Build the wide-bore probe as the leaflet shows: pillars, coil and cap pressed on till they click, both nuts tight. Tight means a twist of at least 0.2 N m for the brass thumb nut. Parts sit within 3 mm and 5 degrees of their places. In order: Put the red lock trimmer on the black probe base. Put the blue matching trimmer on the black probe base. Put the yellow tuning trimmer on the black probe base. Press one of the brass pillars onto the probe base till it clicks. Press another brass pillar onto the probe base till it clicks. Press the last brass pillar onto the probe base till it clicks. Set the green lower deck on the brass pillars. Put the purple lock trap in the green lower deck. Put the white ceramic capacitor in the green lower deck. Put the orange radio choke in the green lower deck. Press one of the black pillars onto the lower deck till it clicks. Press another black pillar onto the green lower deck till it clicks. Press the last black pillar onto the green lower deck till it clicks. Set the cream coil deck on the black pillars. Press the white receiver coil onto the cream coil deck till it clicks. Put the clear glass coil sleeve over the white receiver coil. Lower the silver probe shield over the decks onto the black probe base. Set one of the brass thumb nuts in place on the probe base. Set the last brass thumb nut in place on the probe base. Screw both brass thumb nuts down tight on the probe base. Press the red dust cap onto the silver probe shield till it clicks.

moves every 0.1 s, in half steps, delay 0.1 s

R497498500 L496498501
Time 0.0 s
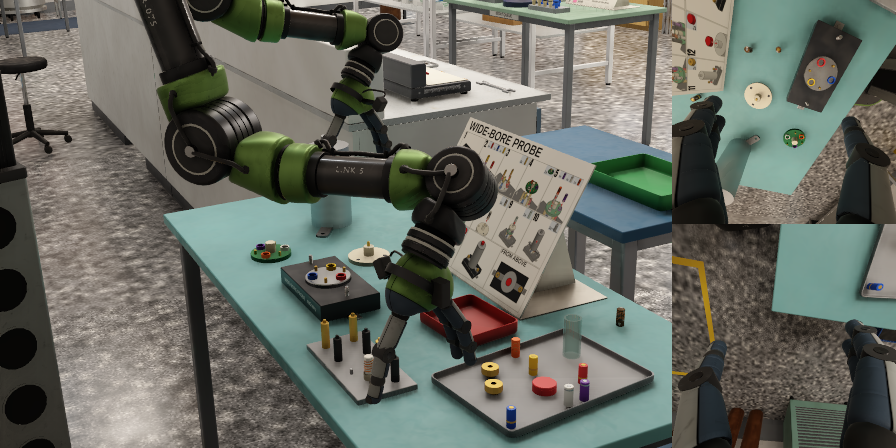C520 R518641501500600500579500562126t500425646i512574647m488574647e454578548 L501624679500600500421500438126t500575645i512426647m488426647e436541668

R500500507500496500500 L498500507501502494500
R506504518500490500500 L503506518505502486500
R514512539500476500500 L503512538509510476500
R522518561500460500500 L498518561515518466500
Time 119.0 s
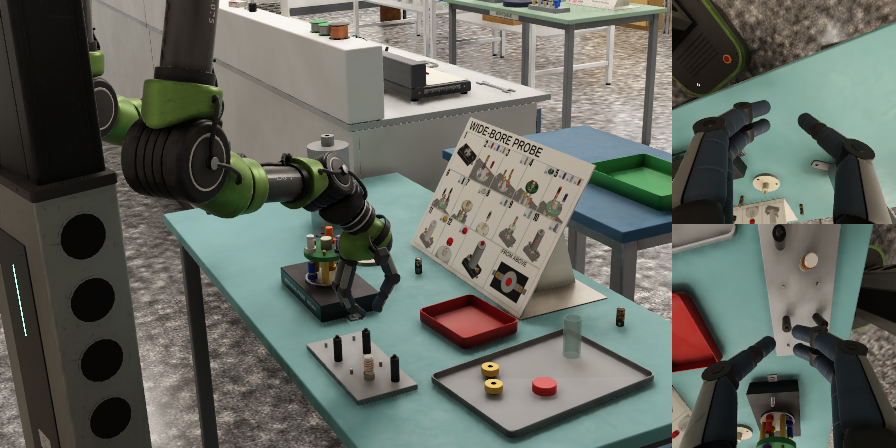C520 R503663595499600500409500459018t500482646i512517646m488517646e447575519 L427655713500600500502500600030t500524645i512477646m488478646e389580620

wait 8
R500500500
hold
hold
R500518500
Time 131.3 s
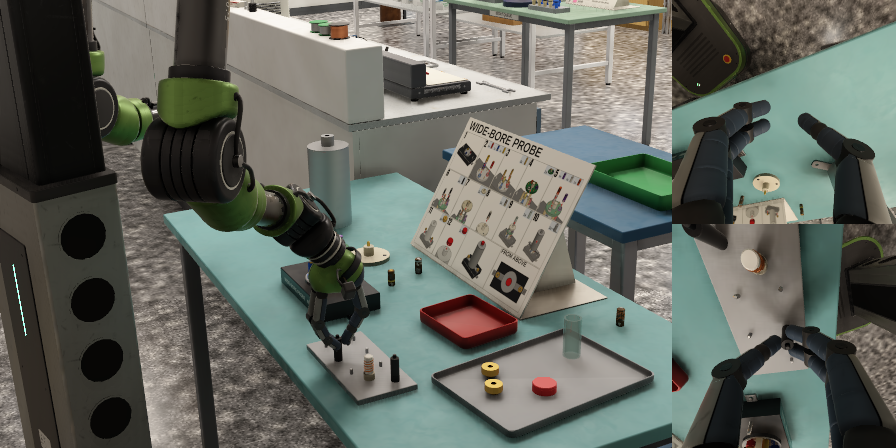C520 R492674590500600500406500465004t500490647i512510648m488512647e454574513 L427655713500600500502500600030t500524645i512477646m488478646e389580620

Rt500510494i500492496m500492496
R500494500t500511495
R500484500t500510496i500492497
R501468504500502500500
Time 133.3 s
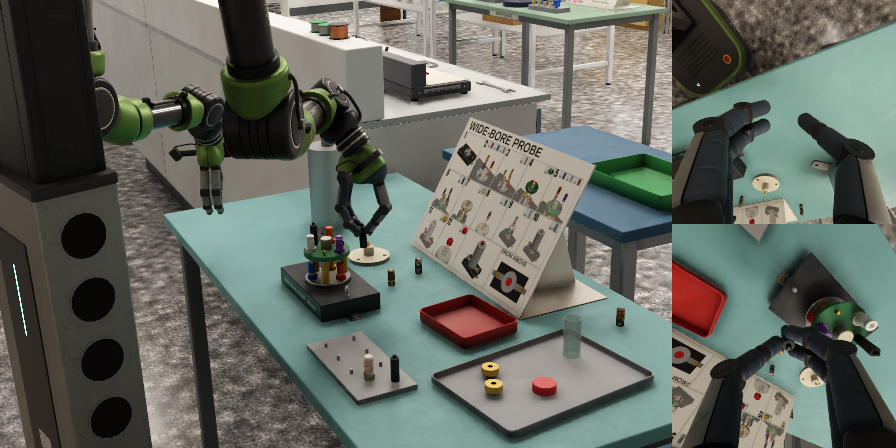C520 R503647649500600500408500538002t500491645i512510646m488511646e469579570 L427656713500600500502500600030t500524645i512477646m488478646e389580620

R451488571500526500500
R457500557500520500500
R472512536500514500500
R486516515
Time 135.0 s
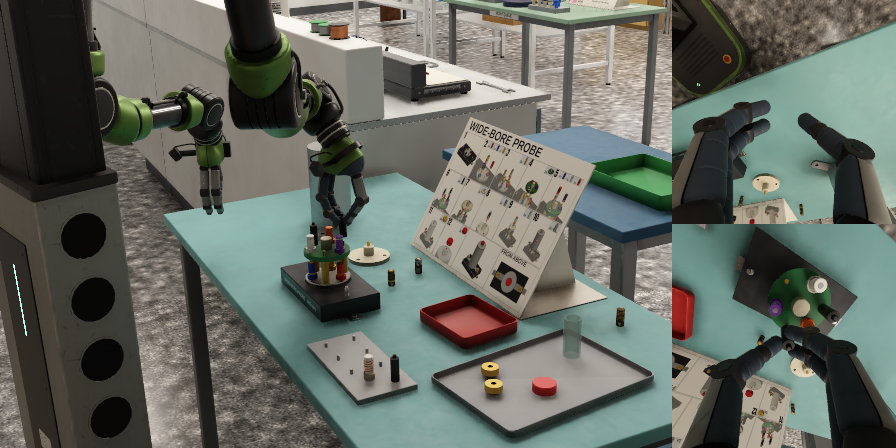C520 R495648663500600500415500553002t500491645i512509646m488511646e469572588 L427656713500600500502500600030t500524645i512477646m488478646e389580620

hold
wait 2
R498504497504500502500
R498508497507500502500
R498512497
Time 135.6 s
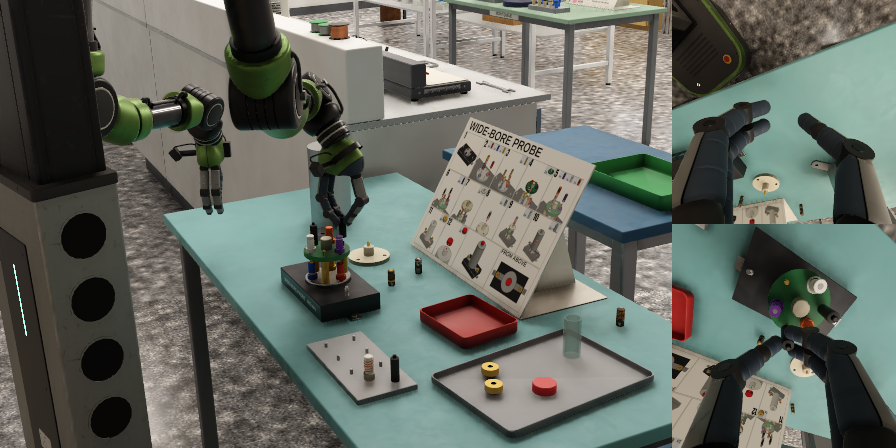C520 R494648662499600501415499553002t500491645i512509646m488511646e469573588 L427656713500600500502500600030t500524645i512477646m488478646e389580620

R498512497
R500512497
R500512497
R500512497
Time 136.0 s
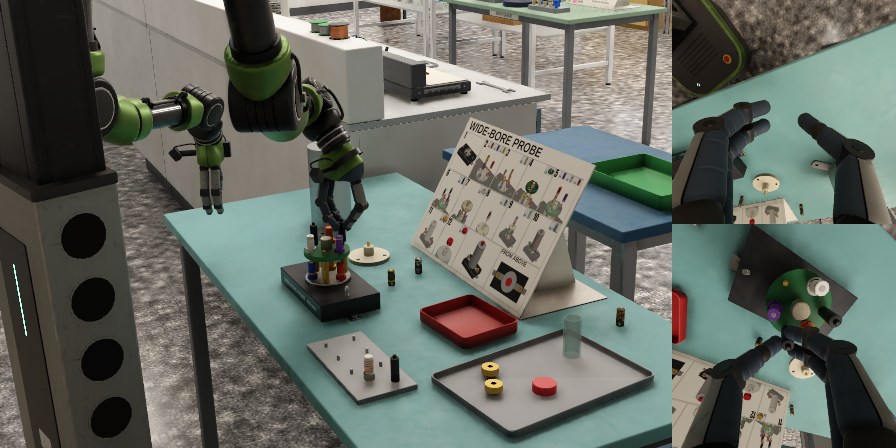C520 R494651662498600503415497552002t500491645i512509646m488511646e469573587 L427656713500600500502500600030t500524645i512477646m488478646e389580620

R499514498
R499512498
hold
hold
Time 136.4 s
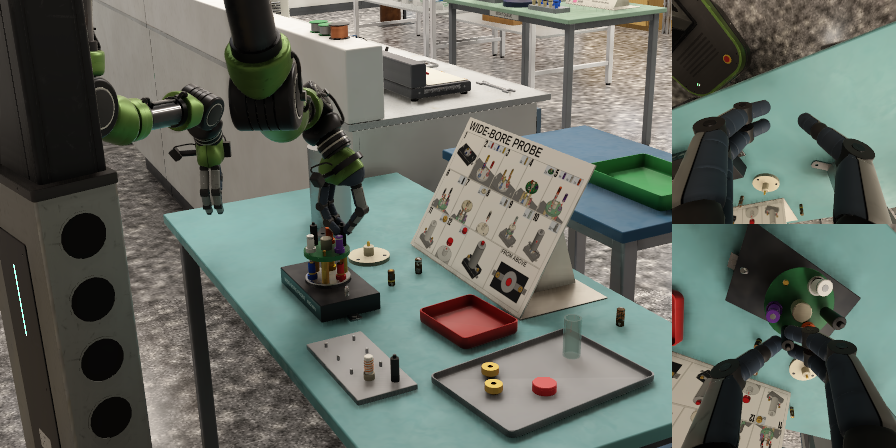C520 R494653662499600503415497553002t500491645i512509646m488510646e469573588 L427656713500600500502500600030t500524645i512477646m488478646e389580620

hold
R499500496t500506498i500495498m500494498
R499498496t500502499i500498499m500498499
Rt500499500i500501500m500501500
R499496496t500498500i500502500m500502500
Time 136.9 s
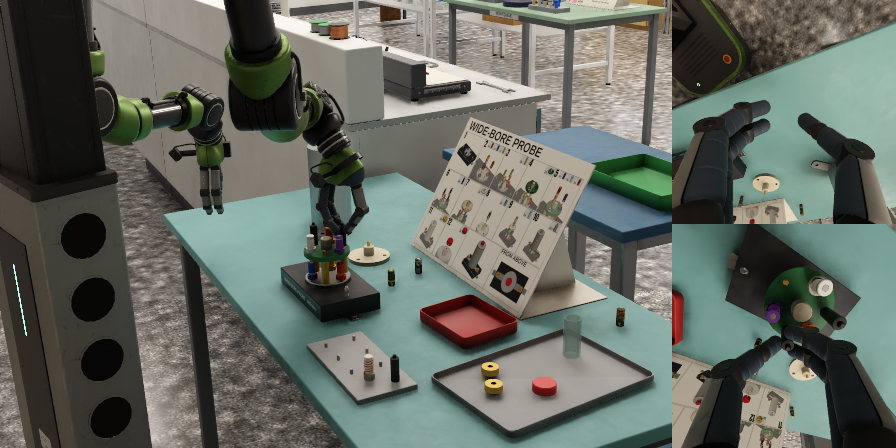C520 R494653662499600503415497552003t500490645i512510646m488511646e469573587 L427656713500600500502500600030t500524645i512477646m488478646e389580620

Rt500497500i500504500m500503500
R500496497t500495500i500505500m500505500
R499488498t500494500i500507500m500507500
R500478497i500505500m500507500
R500462493500502500500t500497500i500503500m500502500
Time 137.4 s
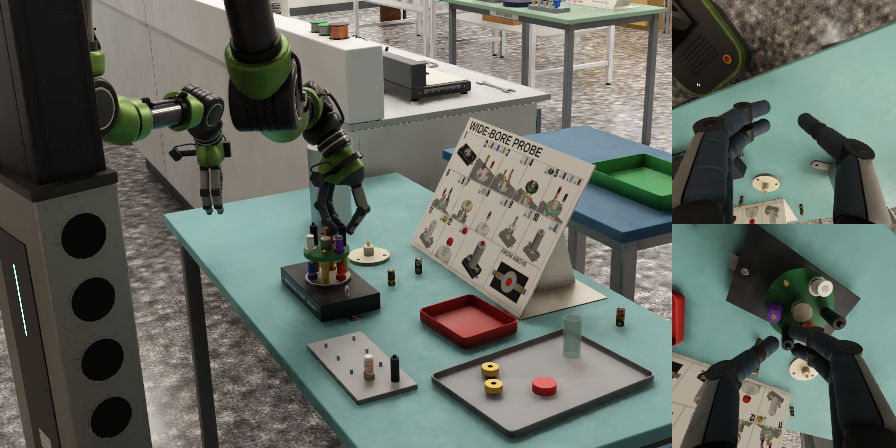C520 R494652662498600503415497552013t500485645i512515647m488516646e469573587 L427656713500600500502500600030t500524645i512477646m488478646e389580620

R504452485500504500500
R511456457500508500500m500498500
R519472429500514500500
R528490397500520500500
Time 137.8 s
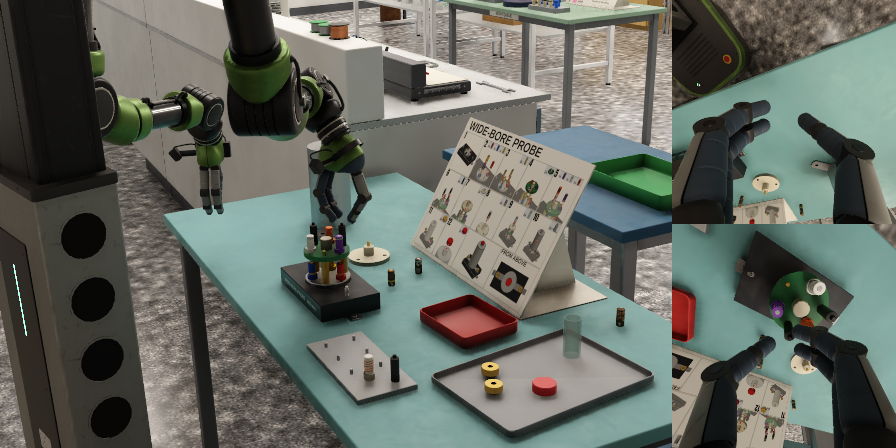C520 R495645660499600503416497554019t500482645i512517647m488518646e469575583 L427656713500600500502500600030t500524645i512477646m488478646e389580620

R533502376498524501500
R536508364497526500500
R536512361497528500500
R536512361499530498500
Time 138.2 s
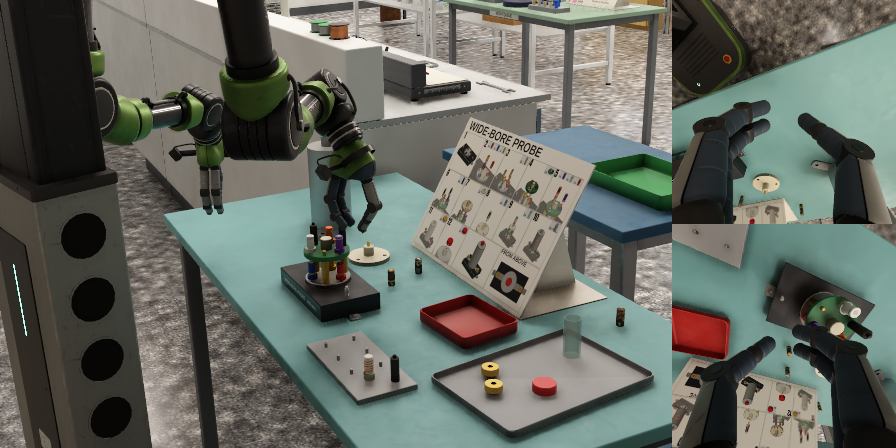C520 R500644641499600503424497565018t500482645i512517647m488517646e469580567 L427656713501600500502500600030t500524645i512477646m488478646e389580620

R536512361499532498500
R536512361499534498500
R536512364497534500500
R535512362497536500500
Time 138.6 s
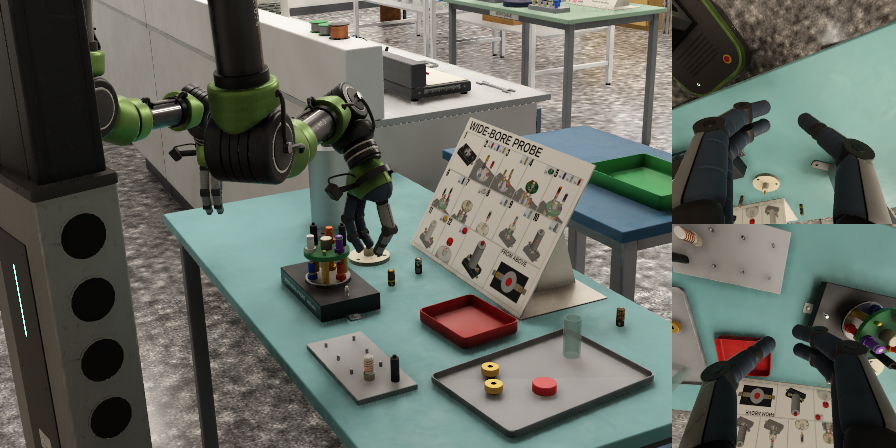C520 R507647618499600503437498577018t500482645i512517647m488517646e465582550 L427656713501600500502500600030t500524645i512477646m488478646e389580620

R535512362497536500500
R536512361499536498500
R538512363499536498500
R536512364497536500500
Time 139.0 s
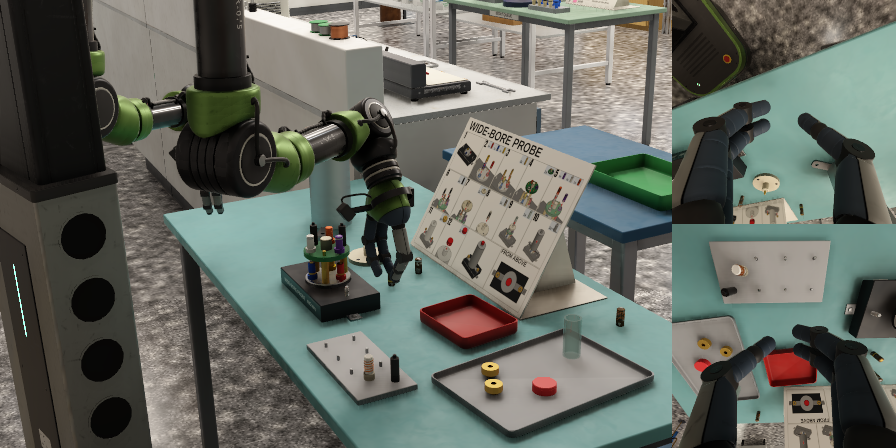C520 R514649595499600502454498589018t500482645i512517647m488517646e458581539 L427656713500600500502500600030t500524645i512477646m488478646e389580620

R535512362496536498500
R536512364496536498500
R536514361496534498500
R538514363497534500500
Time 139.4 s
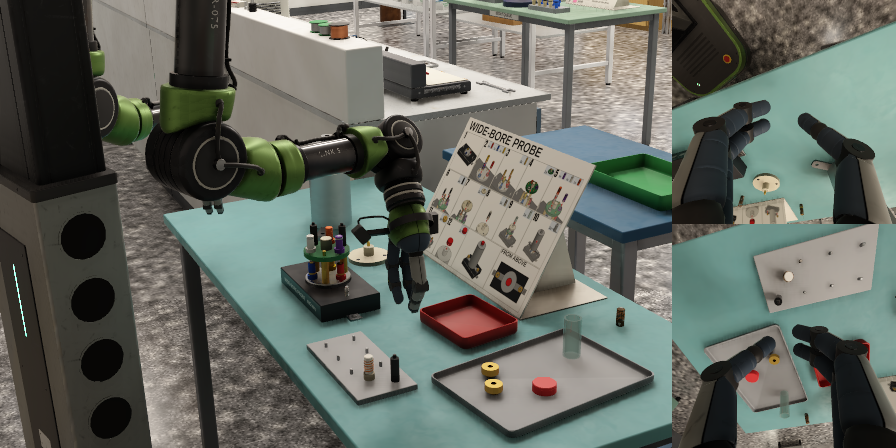C520 R520651572500600501474499597018t500482645i512517647m488517646e449580536 L427655713500600500502500600030t500524645i512477646m488478646e389580620

R536514361497532500500
R538512363497532500500
R538512363496530498500
R538512363496530498500
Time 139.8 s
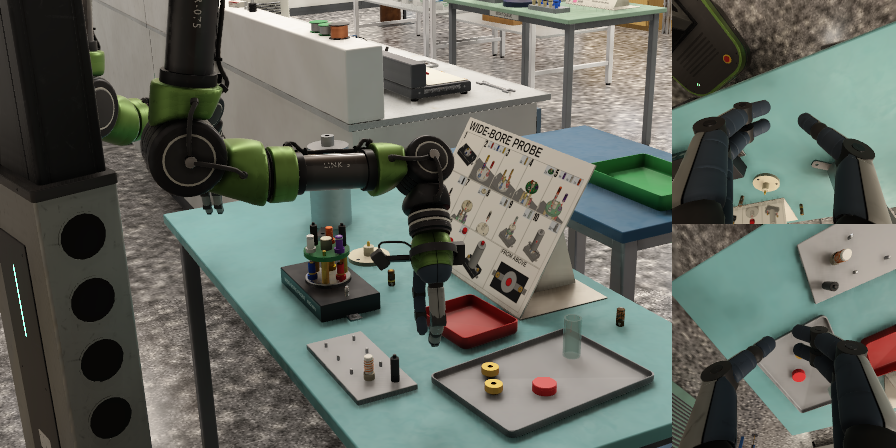C520 R527653549499600501494499600018t500482645i512518647m488517646e445580542 L427655713501600500502500600030t500524645i512477646m488478646e389580620

R538512363497528500500
R534510375497524500500
R530508393497520500500
R522506422
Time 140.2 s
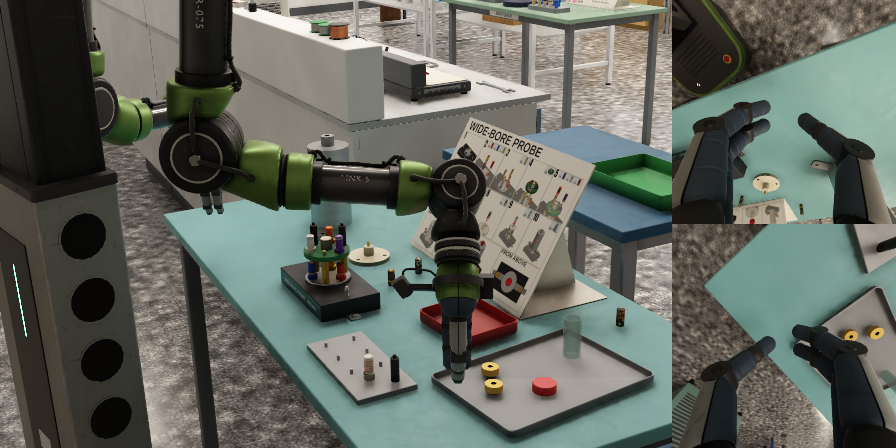C520 R533655526500600501511499599018t500482645i512518647m488517646e451581549 L427655713501600500502500600030t500524645i512477646m488478646e389580620

R515504449497508500500
R508502474
hold
hold
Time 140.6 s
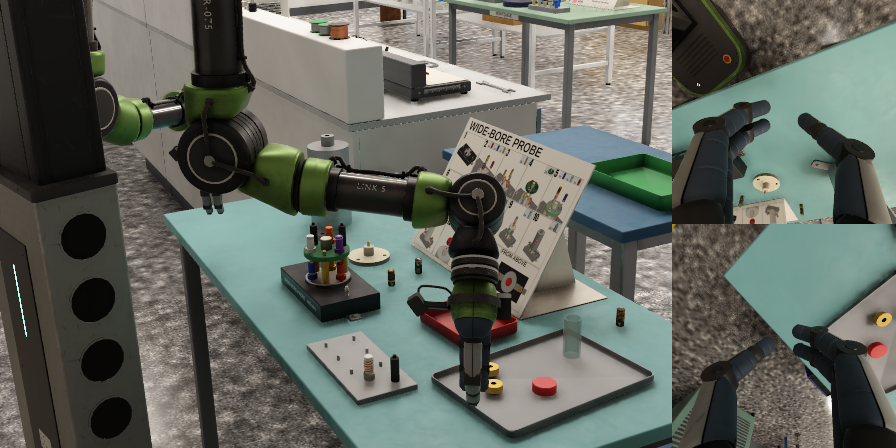C520 R536656515500600500517500599018t500482645i512518647m488517646e457581549 L427655713500600500502500600030t500524645i512477646m488478646e389580620

hold
hold
hold
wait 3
B501503500
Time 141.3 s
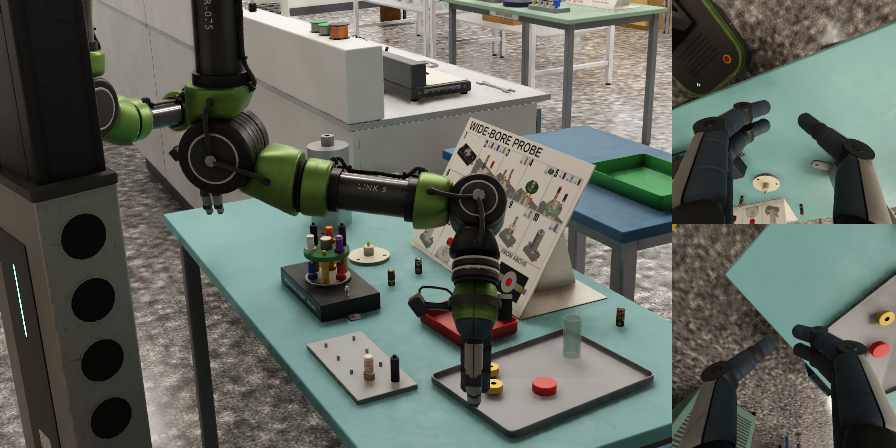C520 R537656515500600500517500599018t500482645i512518647m488517646e457581549 L427655713500600500502500600030t500524645i512477646m488478646e389580620

B503512500
B506525500
B510537500
B513547500
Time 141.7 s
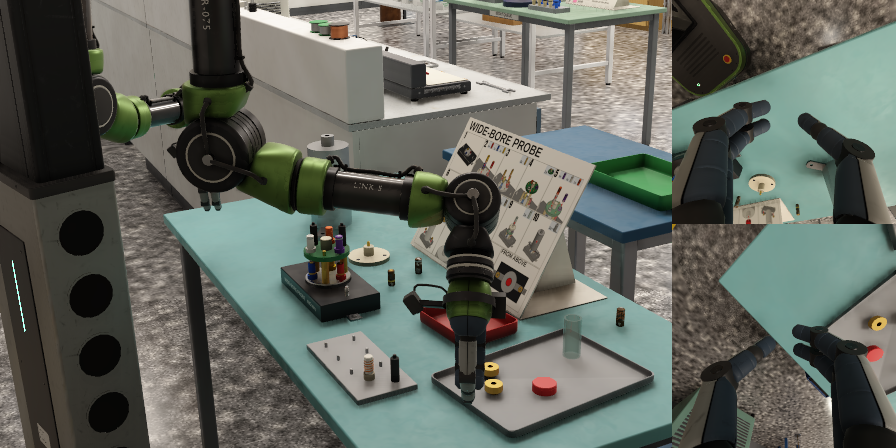C520 R534657521499600500517500599018t500482645i512518647m488517646e455581554 L425655718500600501503499600030t500524645i512477646m488478646e387580625

R496494511 B515555500
B516560499
B516561499
B515559500
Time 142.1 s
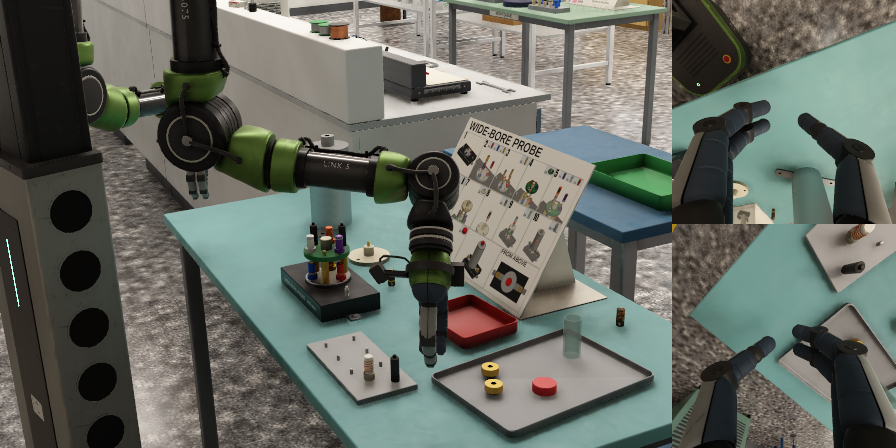C520 R524656545500600499517501599018t500482645i512518647m488517646e446581576 L414656743501600500503500600030t500524645i512477646m488478646e378580647

B514553500
B513546500
B510536500
B506525500
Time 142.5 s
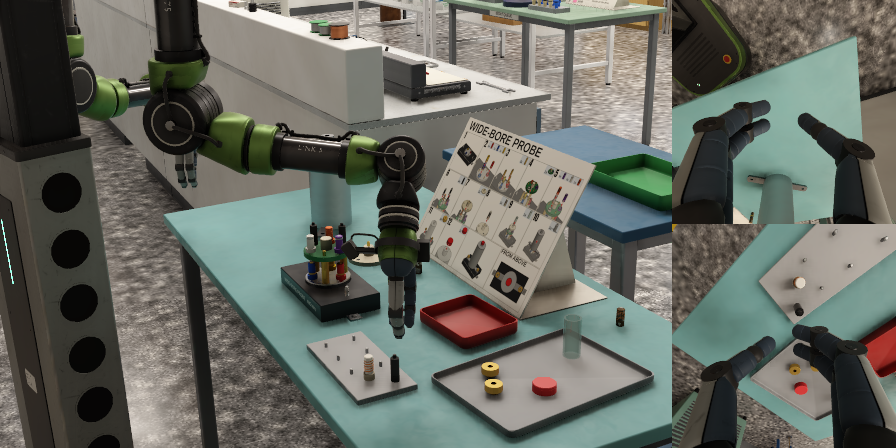C520 R514656566500600499517501599018t500482645i512518647m488517646e436581598 L405656764501600500503500600030t500524645i512477646m488478646e368580669

B503511500
hold
hold
hold
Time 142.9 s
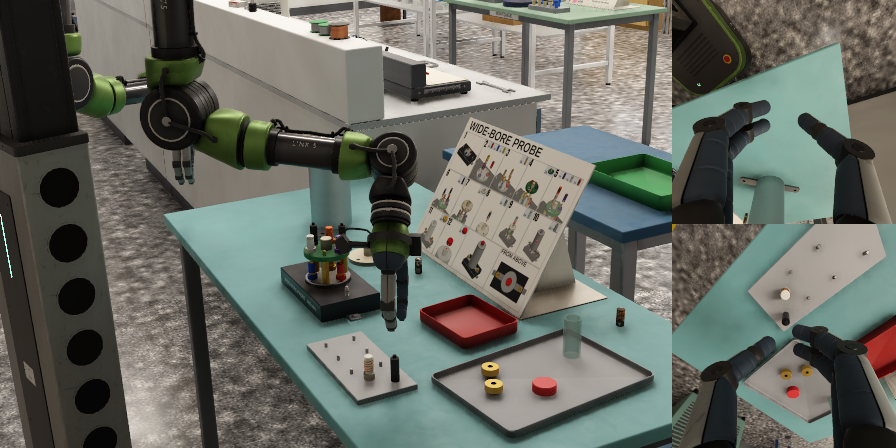C520 R513656570500600499517501599018t500482645i512518647m488517646e434581604 L403656768501600500503500600030t500524645i512477646m488478646e365580675

hold
hold
hold
hold
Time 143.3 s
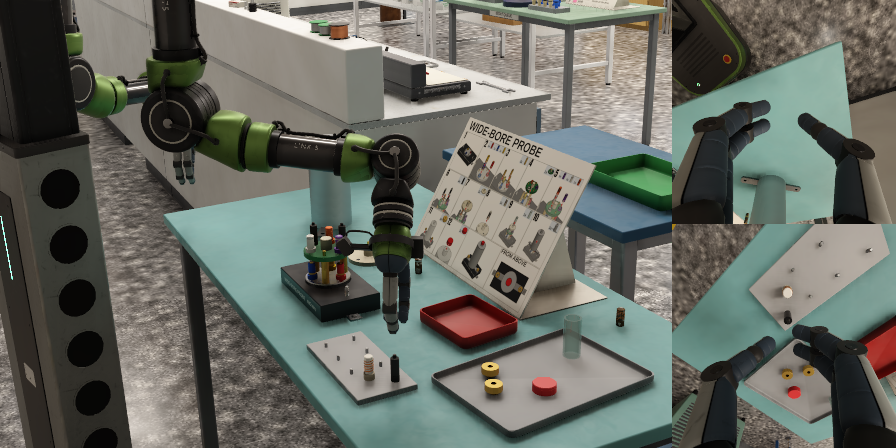C520 R513656570500600500517500599018t500482645i512518647m488517646e434581604 L404655768500600500503500600030t500524645i512477646m488478646e365580675

hold
hold
hold
hold
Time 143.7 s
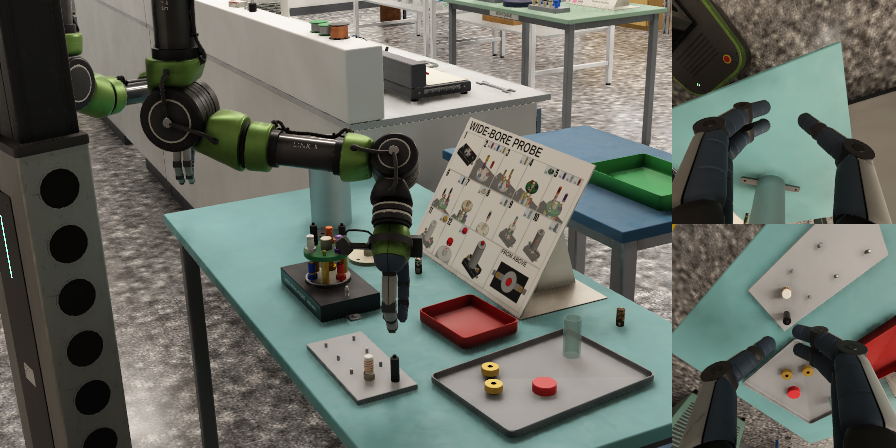C520 R513656570500600500517500599018t500482645i512518647m488517646e434581604 L404655768500600500503500600030t500524645i512477646m488478646e365580675

hold
R498502501 L498502501
R497514500e500514500 L497514500e500514500
R499530498e500530500 L499530498e500530500
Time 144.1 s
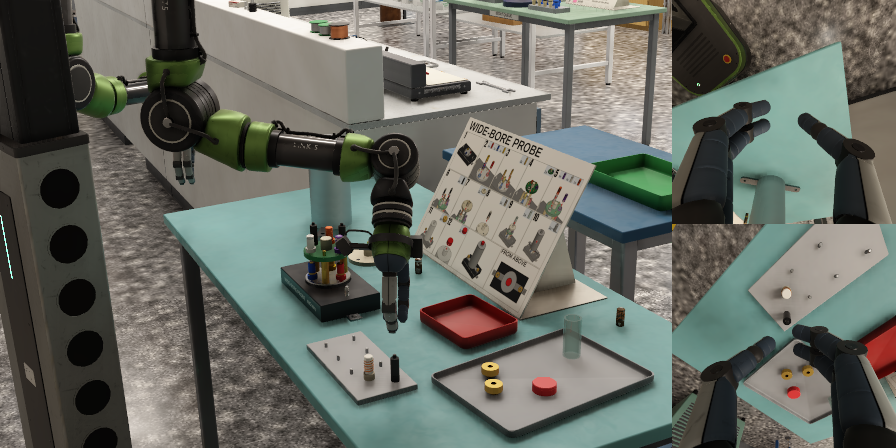C520 R513657570500600500517500599018t500482645i512518647m488517646e434581604 L404656768500600500503500600030t500524645i512477646m488478646e365580675

R499540498e500544500 L499542498e500544500
R499540498e500544500 L499540498e500544500
R500526500e500530500 L500526500e500530500
hold
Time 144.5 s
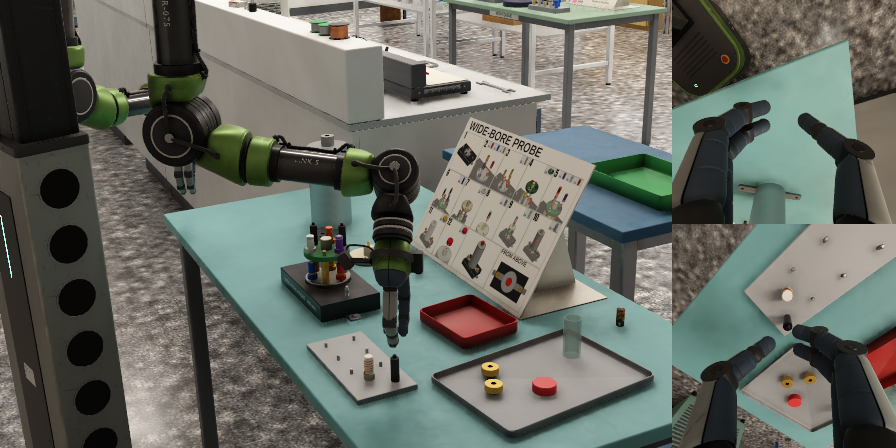C520 R513663570500600500517500599018t500482645i512518647m488517646e434587604 L404662768500600500503500600030t500524645i512477646m488478646e365586675

hold
R497500500 L497500500
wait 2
R499500498
hold
R501494494
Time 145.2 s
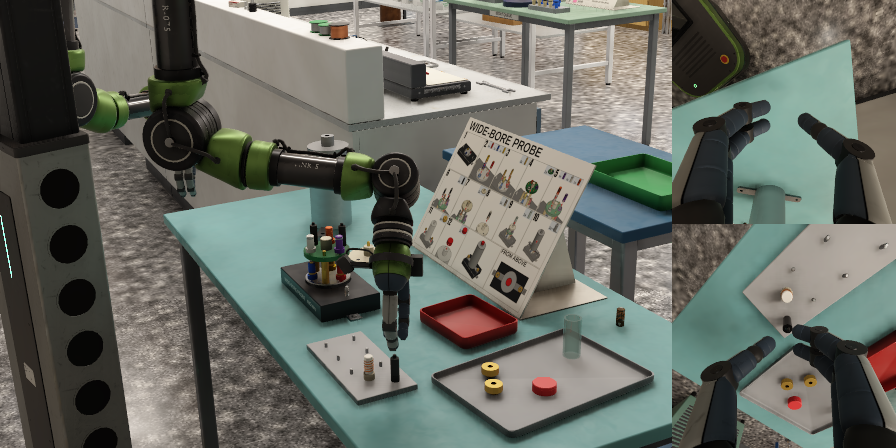C520 R513664570500600500517500599018t500482645i512518647m488517646e434589604 L404663768500600500503500600030t500524645i512477646m488478646e365588675

R501492492
R501492494502500499500
hold
R499498498
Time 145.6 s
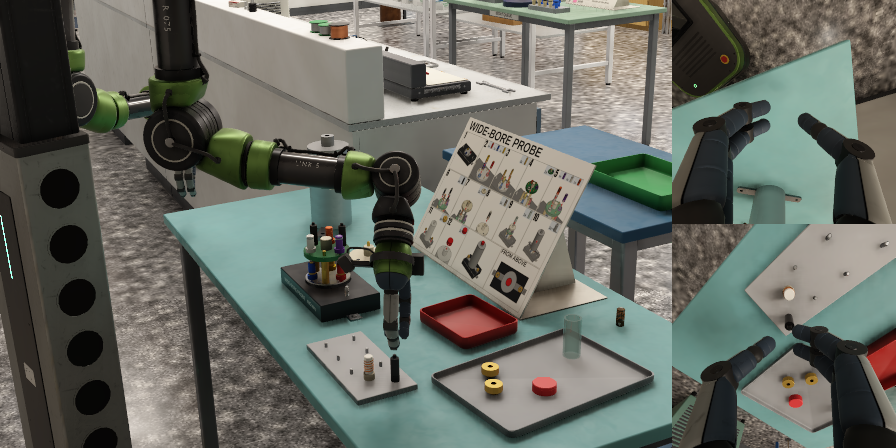C520 R513663569500600500517500599018t500482645i512518647m488517646e434589604 L404663768500600500503500600030t500524645i512477646m488478646e365588675

hold
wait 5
R495516504
R495532506
R495542506
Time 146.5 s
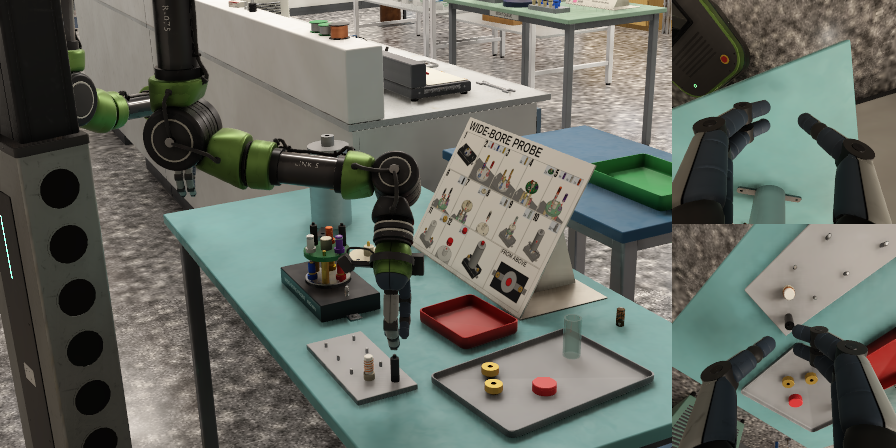C520 R513664569500600500517500599018t500482645i512518647m488517646e434589604 L404663768500600500503500600030t500524645i512477646m488478646e365588675

R498544504
R498538501
R497530500
R497520500
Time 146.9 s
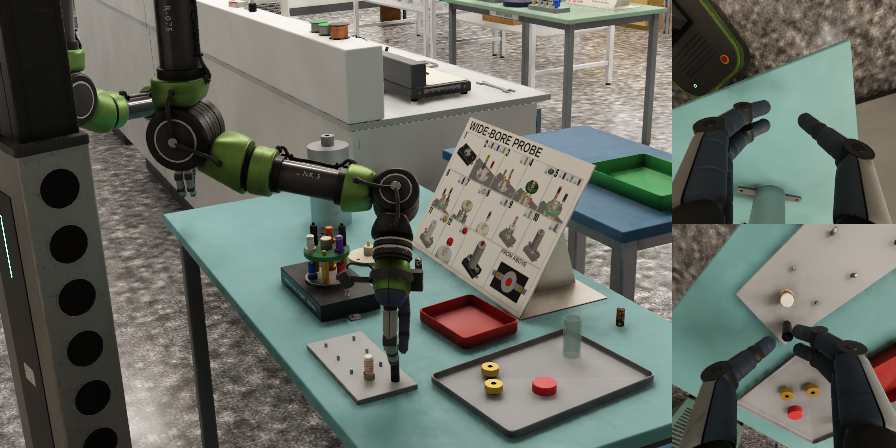C520 R513671570500600500517500599018t500482645i512518647m488517646e435589603 L404663768500600500503500600030t500524645i512477646m488478646e365588675

R497512500t500504500i500496500m500496500
R499508498t500505500i500495500
Rt500505500i500495500m500495500
Rt500505500i500495500m500495500
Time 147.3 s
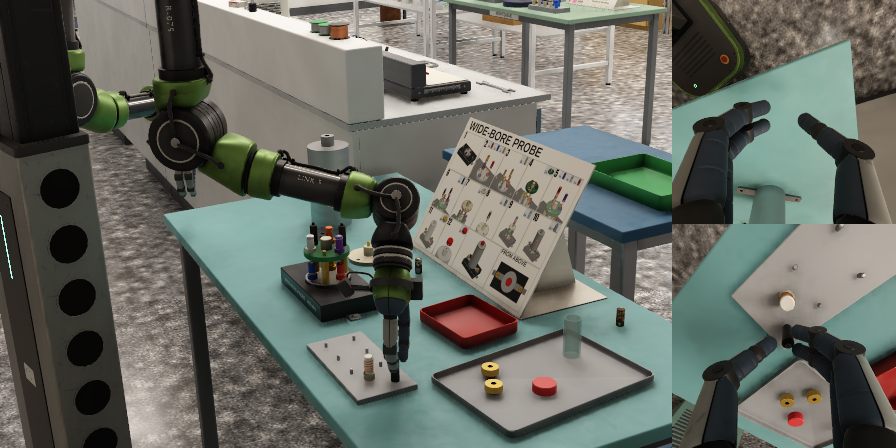C520 R513674570500600500517500599013t500484645i512515647m488515646e436589603 L404663768500600500503500600030t500524645i512477646m488478646e365588675

Rt500505500i500495500m500495500
Rt500505500i500495500m500495500
Rt500501500i500499500m500499500
Rt500504498i500496498m500497498
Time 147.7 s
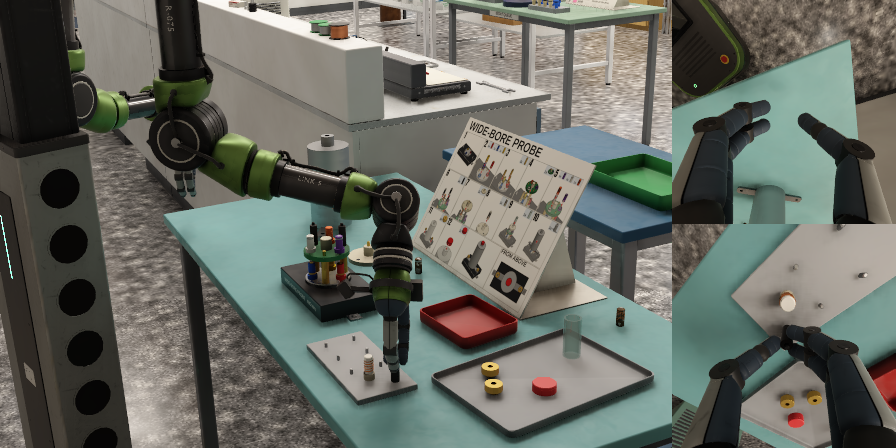C520 R513674570500600500517500599005t500489646i512511647m488511647e436589603 L404663768500600500503500600030t500524645i512477646m488478646e365588675

Rt500508496i500493497m500494497
R497494500t500511494i500491496m500492496
R497482500t500510495
R499468508498496501500t500510496m500492497
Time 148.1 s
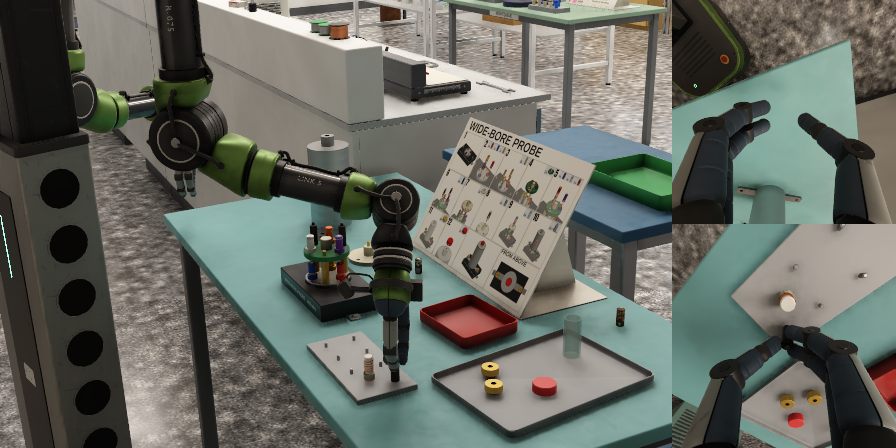C520 R513674570500600500517500599003t500490645i512510647m488510646e436589603 L404663768500600500503500600030t500524645i512477646m488478646e365588675

R500454520498492501500
R500448547500484500500
R500450577500474500500
R500456604500466500500
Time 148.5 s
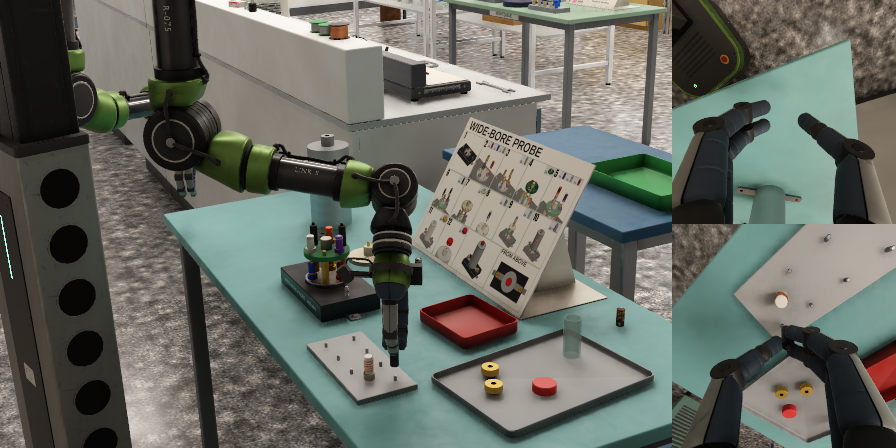C520 R513667573500600500513501599002t500491645i512510646m488510646e433589603 L404663768500600500503500600030t500524645i512477646m488478646e365588675

R500460622500460500500
R498464628502456499500
R492466630503454500500
R485466628503454500500
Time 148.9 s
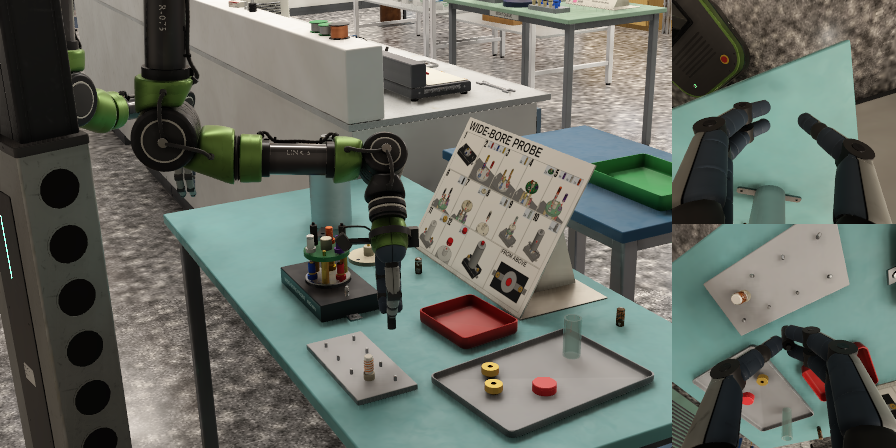C520 R513660592500600499491501600002t500491645i512510646m488510646e427588601 L404663768500600500503500600030t500524645i512477646m488478646e365588675

R476466625503452500500
R465466621501452502500
R455466618501452502500
R444466613501452502500
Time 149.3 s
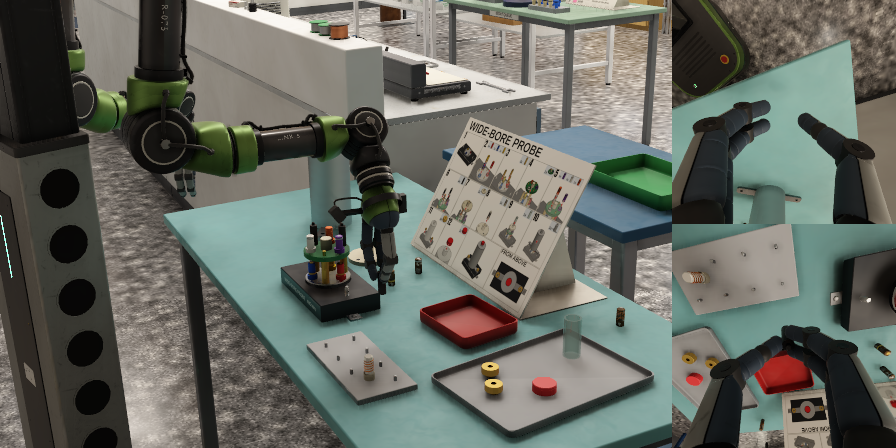C520 R510655614500600499464501593002t500491645i512510646m488510646e425588595 L404663768500600500503500600030t500524645i512477646m488478646e365588675

R435466610504454502500
R425466608504454502500
R420468607504456502500
R422474600501460502500
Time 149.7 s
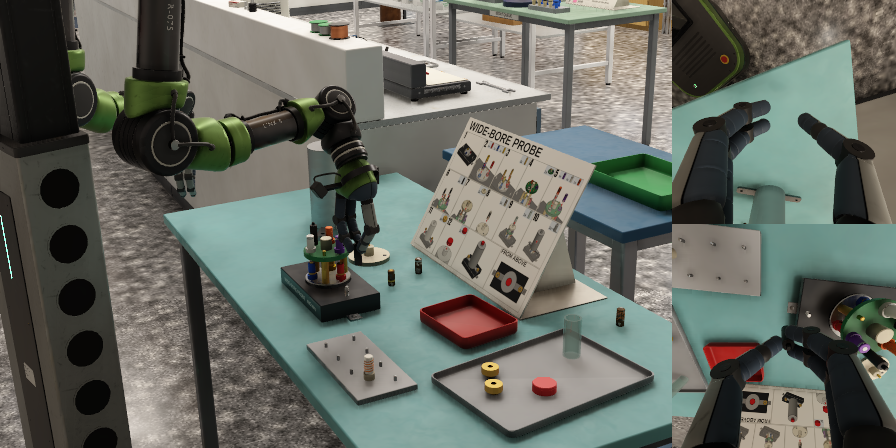C520 R499649633500600499440501580002t500491645i512510646m488510646e426587589 L404663768500600500503500600030t500524645i512477646m488478646e365588675

R431484588501466502500
R447498566501476502500
R465514541501484502500
R483520520
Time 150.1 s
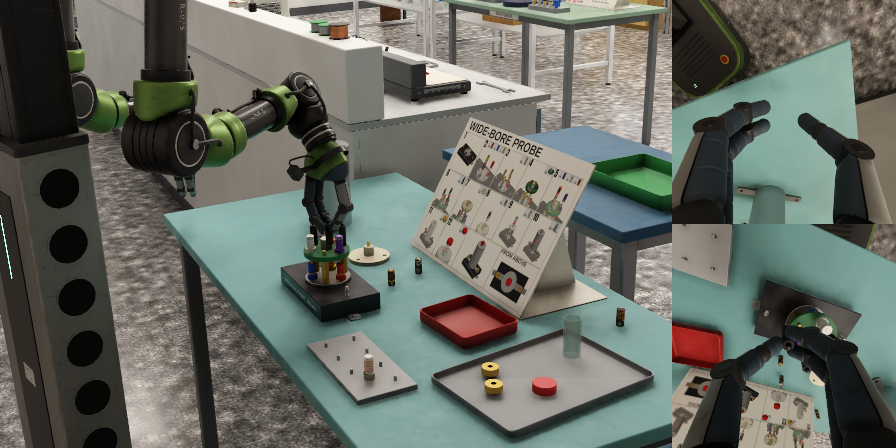C520 R487645648501600499425501566002t500491645i512510646m488510646e431587586 L404663768500600500503500600030t500524645i512477646m488478646e365588675

hold
hold
R499500498503500500500
hold
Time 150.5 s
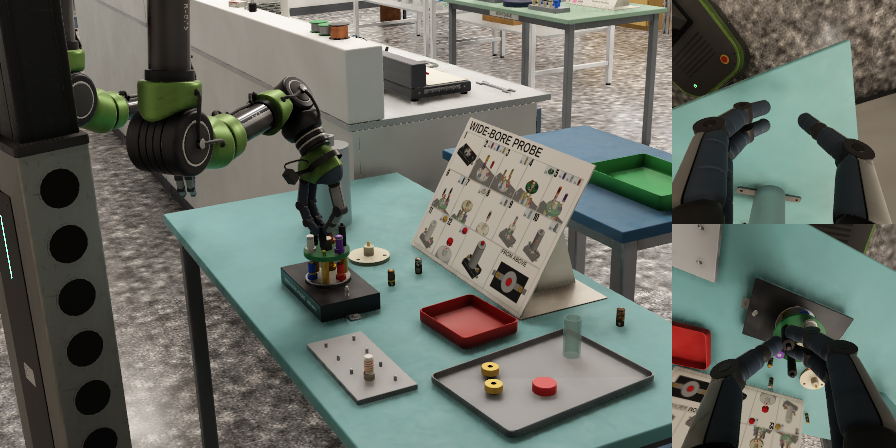C520 R485648650500600499423501563002t500491645i512510646m488510646e432587586 L404663768500600500503500600030t500524645i512477646m488478646e365588675

hold
hold
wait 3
R499502498
R499504498
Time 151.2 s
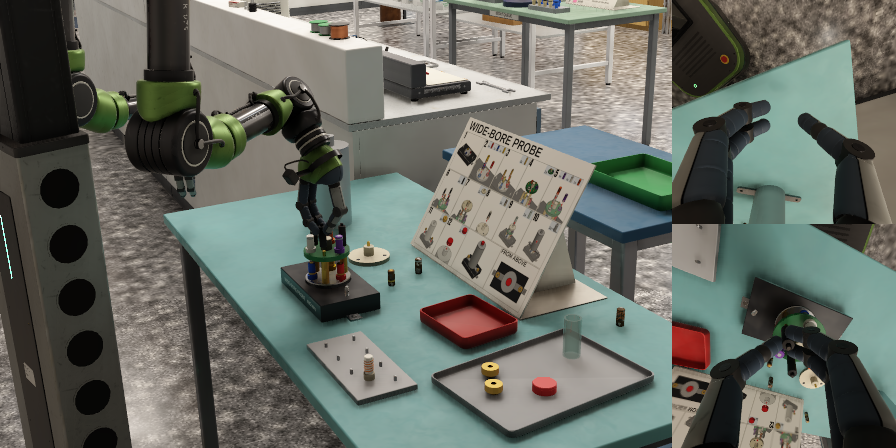C520 R485648650500600500423500563002t500491645i512510646m488510646e432587585 L404663768500600500503500600030t500524645i512477646m488478646e365588675

R500508500501500502500
R500510500
R500512500
R499514498
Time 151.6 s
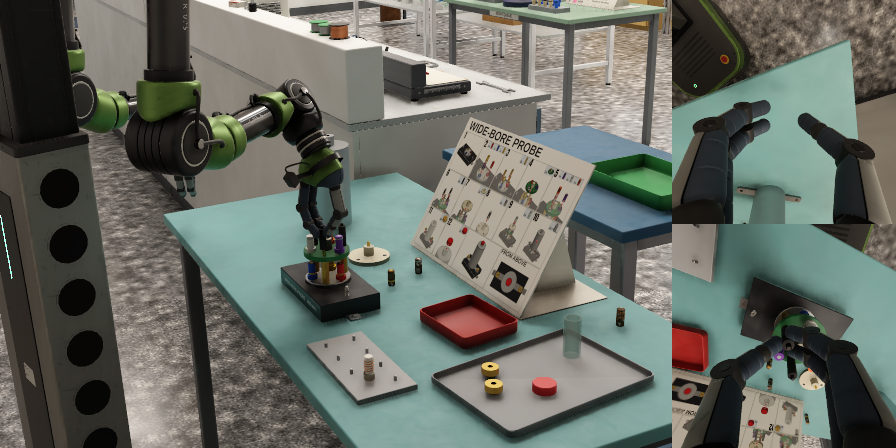C520 R485650651499600500423499563002t500491645i512510646m488510646e432587586 L404663768500600500503500600030t500524645i512477646m488478646e365588675

R499514498
R499514498
R499512498
R499510498
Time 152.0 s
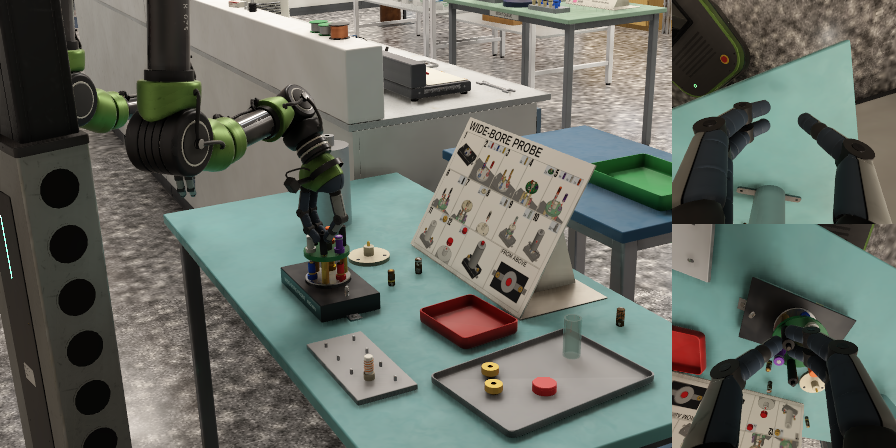C520 R485652651499600500423499563002t500491645i512510646m488510646e432587586 L404663768500600500503500600030t500524645i512477646m488478646e365588675

hold
R499506498
R499504498
hold
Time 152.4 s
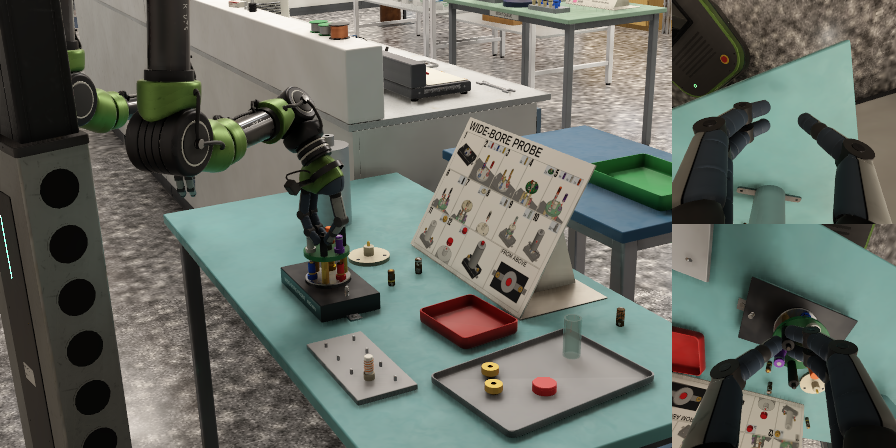C520 R485653650499600500423499563002t500491645i512510646m488510646e432587586 L404663768500600500503500600030t500524645i512477646m488478646e365588675

hold
R499502498t500509496
R499500498t500504498i500496498m500497498
R499498498t500496500i500503500m500503500
Rt500491501i500507501m500507501
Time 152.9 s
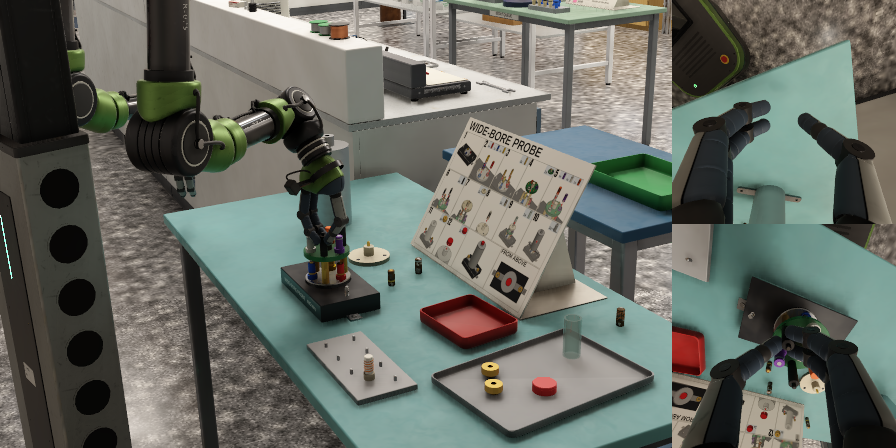C520 R485653650499600500423499563002t500491645i512510646m488510646e432587586 L404663768500600500503500600030t500524645i512477646m488478646e365588675

Rt500491501i500508500m500508501
R499496498i500507500m500507501
R499484498i500503500m500503500
R498472501t500496500i500504500m500504500
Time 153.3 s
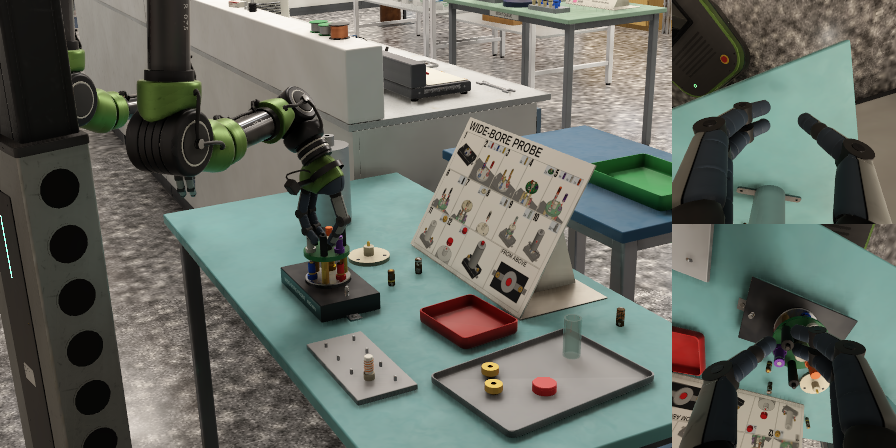C520 R485653650499600500423499563018t500482646i512517646m488517647e432587586 L404663768500600500503500600030t500524645i512477646m488478646e365588675

R502458506t500497500
R505454516500498500500
R517464543500496500500i500501500m500501500
R527482570500494500500
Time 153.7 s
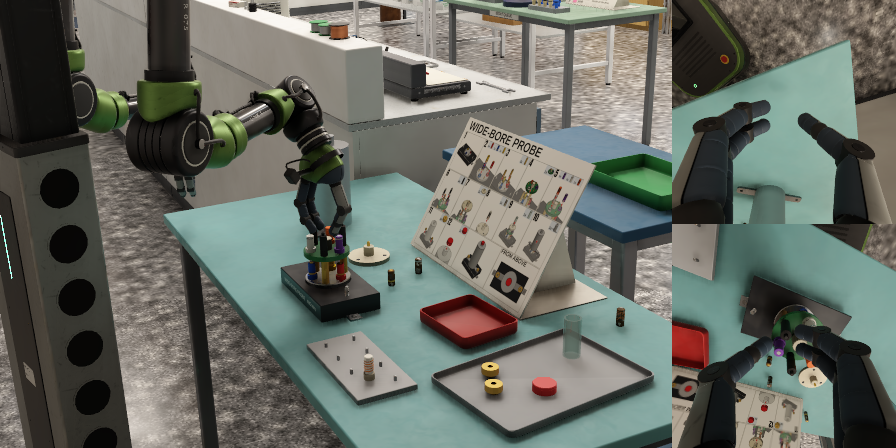C520 R486647652499600500423499563025t500479646i512520646m488520647e432588586 L404663768500600500503500600030t500524645i512477646m488478646e365588675

R540500597500490500500
R546512615500488500500
R549516623499488498500
R549520623499488498500
